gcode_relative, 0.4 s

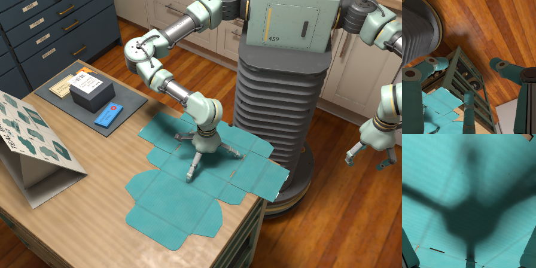R 463 -209 -8, 2 0 -100, -94 35 -2, 142, tips 0 -110 126, 101 57 123, -99 61 124. L 483 262 150, 0 0 -100, 50 87 0, 73, tips 0 45 146, 39 -22 147, -39 -22 147. Base. Camera 1199 -72 1031, -63 -13 -77, -19 98 -1

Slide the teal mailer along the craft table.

T1 G91 G1 X-35.4 Y14.7 Z0.9 A0.0 B0.0 C-3.4 S142.1
T2 G91 G1 X0.0 Y0.0 Z0.0 A0.0 B0.0 C0.0 S74.0
